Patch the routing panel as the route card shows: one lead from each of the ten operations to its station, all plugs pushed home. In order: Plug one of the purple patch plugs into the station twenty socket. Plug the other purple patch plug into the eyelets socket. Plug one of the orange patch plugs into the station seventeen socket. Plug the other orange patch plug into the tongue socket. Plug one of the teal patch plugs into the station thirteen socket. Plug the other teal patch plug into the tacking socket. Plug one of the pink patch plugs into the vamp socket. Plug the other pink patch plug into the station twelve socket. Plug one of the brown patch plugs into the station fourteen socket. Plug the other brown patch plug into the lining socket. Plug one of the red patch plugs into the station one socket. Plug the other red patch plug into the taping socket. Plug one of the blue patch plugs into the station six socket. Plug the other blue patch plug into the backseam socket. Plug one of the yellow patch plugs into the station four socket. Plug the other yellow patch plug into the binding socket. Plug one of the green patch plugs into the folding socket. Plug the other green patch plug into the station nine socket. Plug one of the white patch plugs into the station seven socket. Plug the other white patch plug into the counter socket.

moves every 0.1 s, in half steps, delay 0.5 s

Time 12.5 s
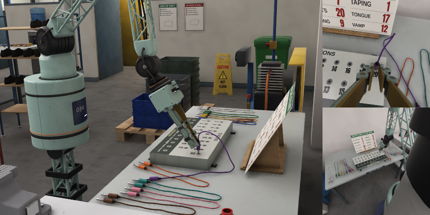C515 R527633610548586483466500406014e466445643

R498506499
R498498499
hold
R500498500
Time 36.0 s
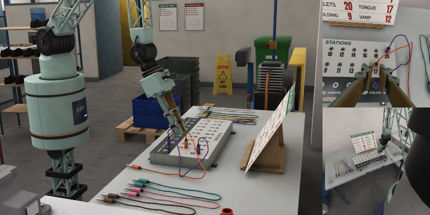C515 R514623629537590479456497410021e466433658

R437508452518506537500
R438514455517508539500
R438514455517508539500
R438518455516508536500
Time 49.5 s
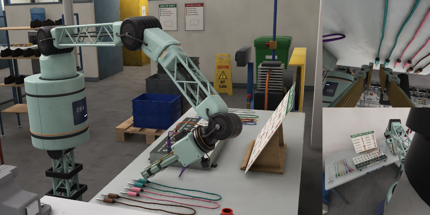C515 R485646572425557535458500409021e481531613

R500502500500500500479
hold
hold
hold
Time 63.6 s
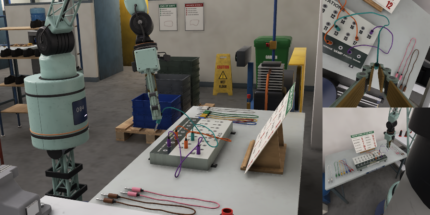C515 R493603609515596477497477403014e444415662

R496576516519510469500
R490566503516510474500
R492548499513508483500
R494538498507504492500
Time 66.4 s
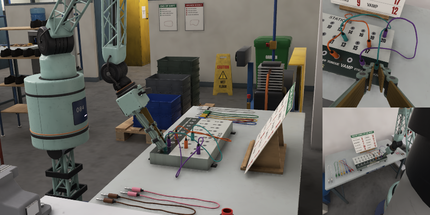C515 R495637622550586489479500402014e454447629

R500496500
R491476501499500504500
R483452504496500509500
R484432507494498517500
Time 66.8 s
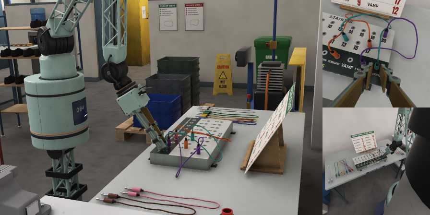C515 R495637622550586489479499402023e454446630

R494422504493496525500
R498414495491498529500
R496410477490500532500
R493426450493504534500
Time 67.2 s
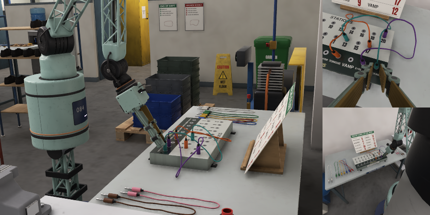C515 R494633622549587488480498402021e453444631

R491456424499510536500
R487486401503512537500
R487496390505514536500
R485502389508516535500
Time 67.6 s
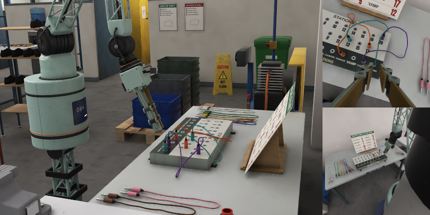C515 R491614620532593483483488402021e445420654

R484510395508514535500
R483514395508514535500
R481514394508514535500
R483518395509512533500
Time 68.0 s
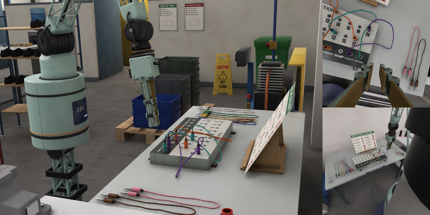C515 R488609602506599485479486403021e445420654

R483524399509512531500
R483532410510510530500
R488546431509506527500
R492556450509504527500
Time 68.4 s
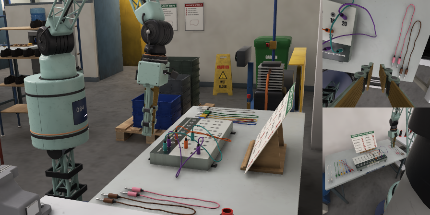C515 R484610580481598496472490405021e452436639

R496562466510502525500
R502568479510500525500
R502568490511500526500
R504570495512498524500
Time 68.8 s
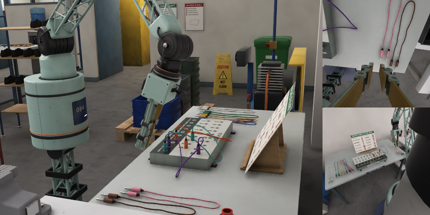C515 R481617561461592509466495406021e458460622

R501568496511498521500
R502554501506498517500
R502540501502498511500
R500522500
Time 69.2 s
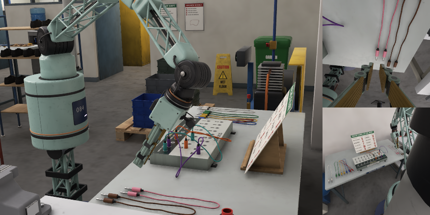C515 R481629556446582519465498406021e467488612

R498508499499500502500
hold
hold
R497514503504496512500
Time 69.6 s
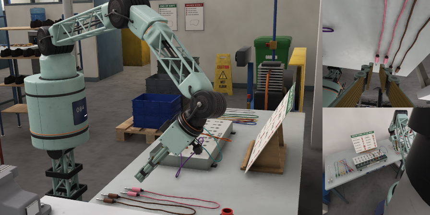C515 R481640555437574524465500406021e472508609

R491528507510494525500
R488542508510496530500
R486540508508496524500
R490532505505496515500
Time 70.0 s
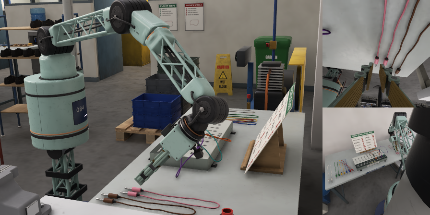C515 R481642555436573524465500406021e473513609

R495522502
R497508501
hold
hold
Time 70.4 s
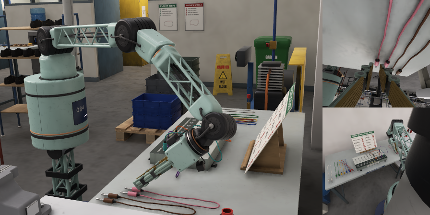C515 R479647556425561526467500405021e476529609

R500502500500500500479
hold
hold
hold
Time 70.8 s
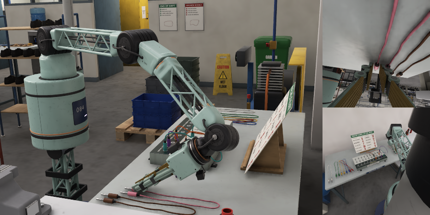C515 R479651556422558526469500405021e478539609

hold
hold
hold
hold
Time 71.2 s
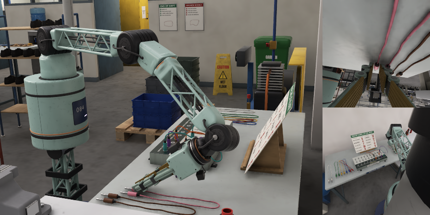C515 R479651556422557526469500405015e478540609

R499474502498498493500
R497448503497498486500
R497432503495498479500
R497432501495498474500
R497432501495500474500
R497430503493500474500
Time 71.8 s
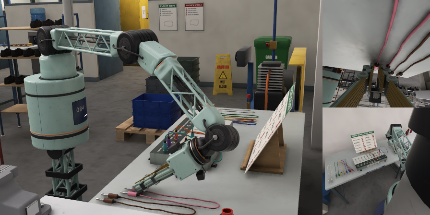C515 R479651556422558525469500405014e478540609

R497430503490500475500
R496430505490500475500
R499430513490498475500
R502432522490496475500
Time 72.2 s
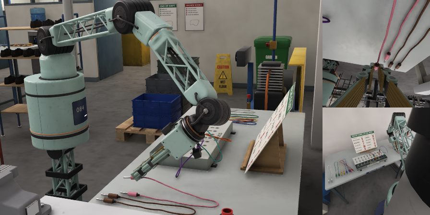C515 R477636557432570520472500404013e473505611

R505432532490496477500
R514444548490494475500
R524456567489492472500
R530466584488490470500
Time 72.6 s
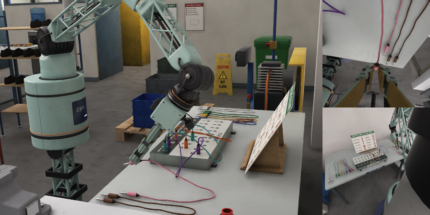C515 R477623558443581514473498404013e467483615

R532478594489488468500
R532486600491486467500
R531488602491486467500
R531488602493486467500
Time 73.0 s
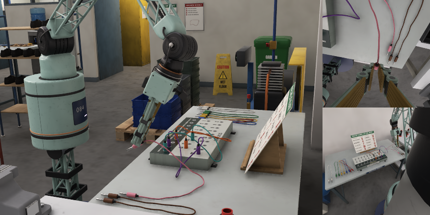C515 R479610567459591504477494403013e459455626

R531492602494486466500
R530494600497486464500
R528496599497486464500
R528498599498486465500
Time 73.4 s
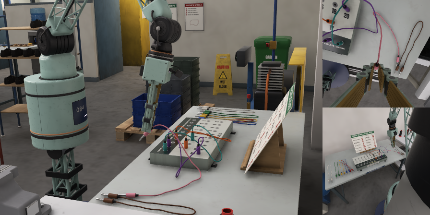C515 R486606588481598489486486402013e453432645

R530502601501486464500
R528510601503488465500
R525530613505488464500
R529538592512490464500
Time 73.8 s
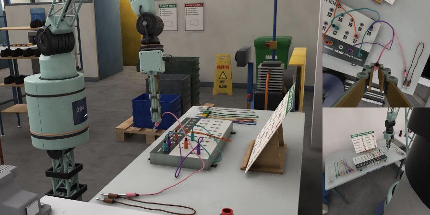C515 R493604610507598481492481402013e448418661

R521562568519492467500
R515582540524496471500
R502580516523502474500
R493568502519504479500
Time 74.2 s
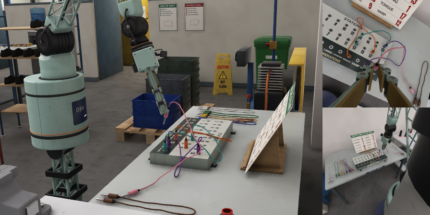C515 R500604630533592480497480402013e445412668

R496554494513502488500
R498536495508502495500
hold
R499506497
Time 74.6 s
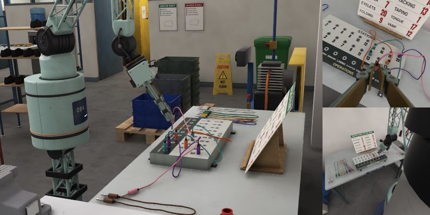C515 R503618644554584491495493400013e457429652

hold
hold
R501504498
R501514498
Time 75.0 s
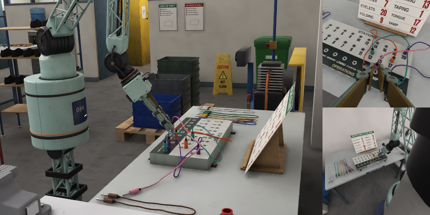C515 R503626643559581496493500400013e459439642

R501524498
R500528500
R500524500
R500520500
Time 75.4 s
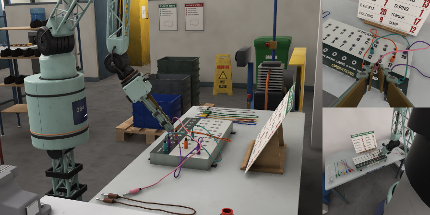C515 R503626643559581496493500400013e459440641

R500522500
R500522500
R500526500
R500524500
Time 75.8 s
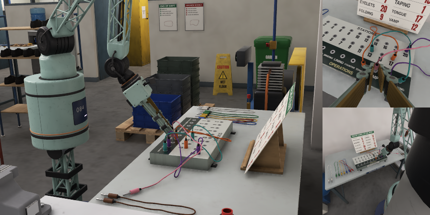C515 R503631643559581496493500400013e461444639

R500528500
R500522500
R500514500
R500506500
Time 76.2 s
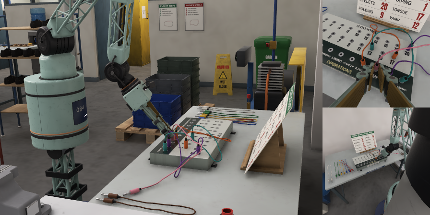C515 R503635643560580495493499400014e464450635

R500500500
hold
R500500500
hold
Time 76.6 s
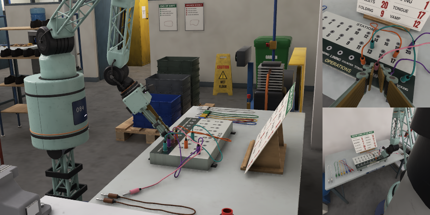C515 R503637643560580495493499400013e465453633

hold
R500500500500500500510
R500500500500500500507
hold
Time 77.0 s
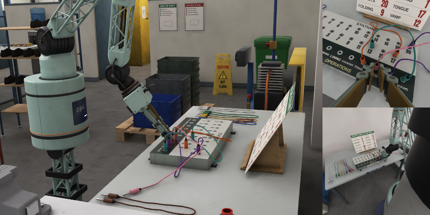C515 R503637643559581495493500400013e465452635

hold
hold
hold
R494486500499498502500
R482462502498496506500
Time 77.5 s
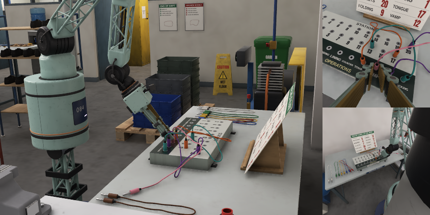C515 R503637643559581495493500400021e465452635

R480440503494492510500
R487430501490488515500
R494426500486484520500
R494420489483484521500
R494418476482484523500
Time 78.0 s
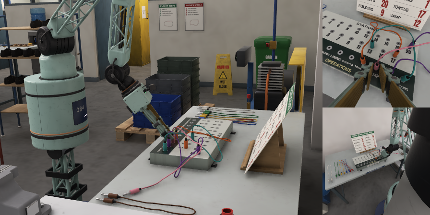C515 R502636643558581496493499400021e464451635

R490432449483486528500
R482460418483490532500
R478488395484494537500
R475502392485494539500
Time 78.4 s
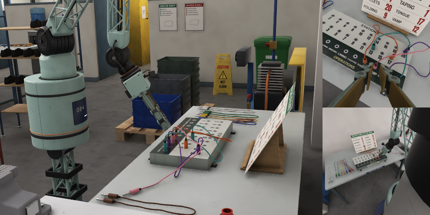C515 R499620643550587494504490401021e453426653

R476504390485494539500
R479498381485496539500
R483490376485496539500
R479500383484496541500
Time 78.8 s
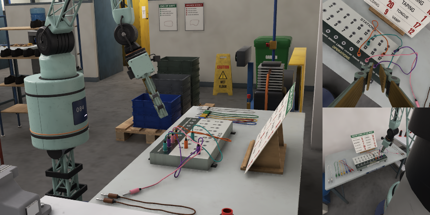C515 R496608633535593488516482403021e445415662

R478506384482496540500
R475510386480496540500
R477512388480496540500
R476516390482496542500
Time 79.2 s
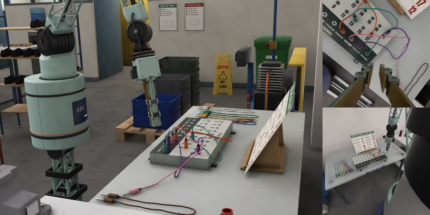C515 R490610610511598481526479406021e447419658

R477530397482494542500
R481552411484492541500
R486574435487490540500
R495588464489488539500
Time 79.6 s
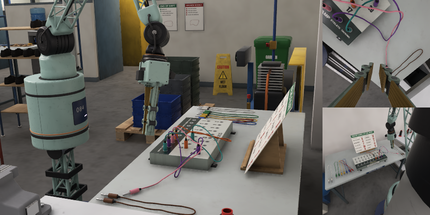C515 R484612583482595473537482409021e456433647

R501588487490486537500
R503578499492484533500
R502562501493486523500
R502548501494490515500
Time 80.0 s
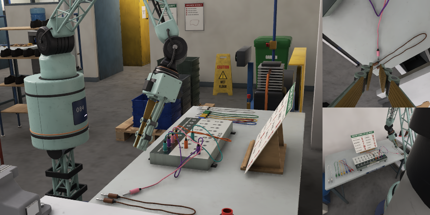C515 R480618564460586467545487411021e465448638

R501532503
hold
hold
R500500500
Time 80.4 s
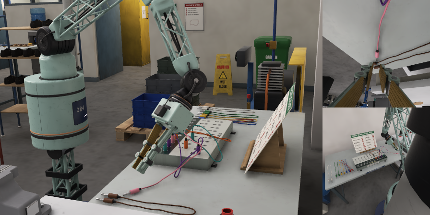C515 R479635559442572462554498416021e481474633

hold
R496508499495498507500
R491522495486496520500
R490536494482496525500
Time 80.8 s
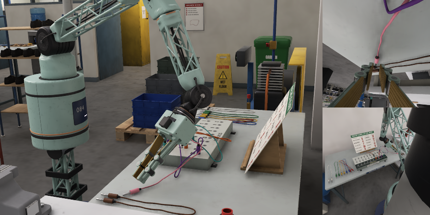C515 R479642560439567457557500418021e486483633

R488542493483496521500
R490534494488496515500
R494524498
R498512499
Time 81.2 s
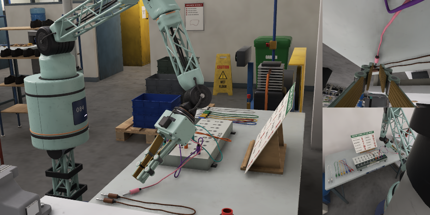C515 R479643559438564455558500419021e489488634

hold
hold
hold
R500502500500500500490
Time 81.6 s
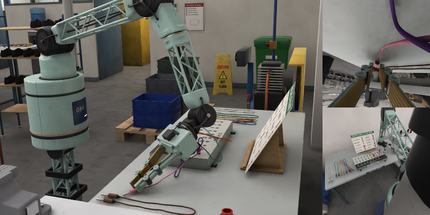C515 R477650558431551449559500420021e493501633

R500502500500500500490
R500502500502500501490
R500502500502500501493
R500502500500500500493
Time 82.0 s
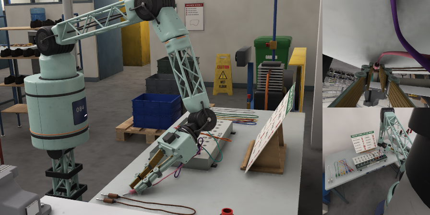C515 R476651558431550448560500420021e494503633

R500502500500500500493
hold
hold
R500474500499502491500
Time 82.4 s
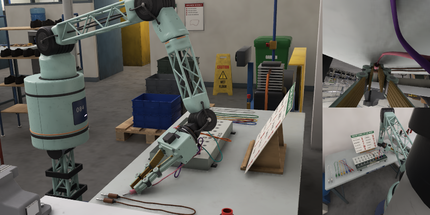C515 R476651558430550448560501420014e494504633

R498446499499504485500
R496416499500508477500
R498406495502510473500
R499398497501512470500
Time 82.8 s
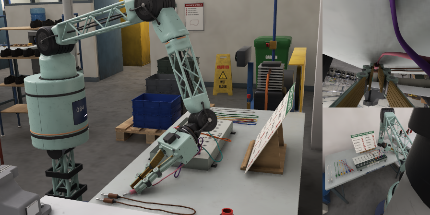C515 R476651558430550448560501420014e494504633

R500398500501514470500
R511402517501512470500
R524412537501508468500
R539434560503504469500
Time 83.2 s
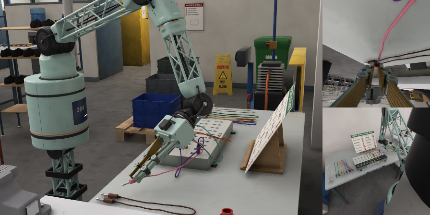C515 R476639557436557449558491419014e490489635

R550460575508502469500
R560478583511502470500
R562484588512504468500
R562488588513504466500
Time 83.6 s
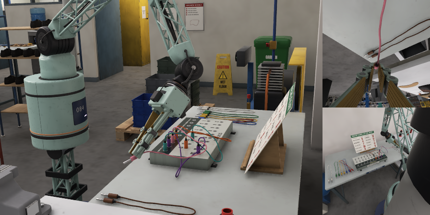C515 R479615561449572452547477415014e474454642

R560490589516504465500
R560490589516506463500
R562490588518506464500
R562492588518506464500
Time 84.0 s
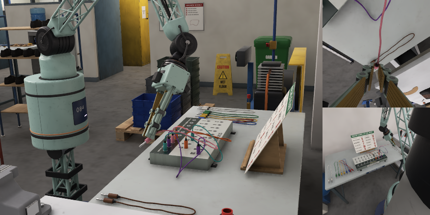C515 R489609576464582454542470414014e470442652

R560492589518508464500
R560494589518508464500
R561496588518508464500
R560498589521508463500
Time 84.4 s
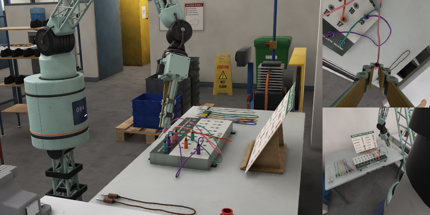C515 R504606598487592462529467410014e465428665

R559498591520508465500
R551500580518508470500
R541508567516506476500
R532512562515506478500
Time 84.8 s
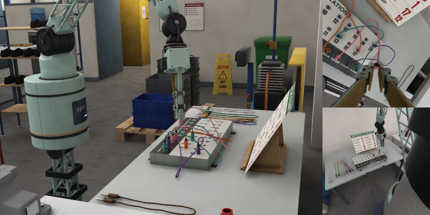C515 R516604614506595470517469406014e462422671

R536512567513506477500
R546516580513508473500
R551532580515512473500
R543560566516514476500
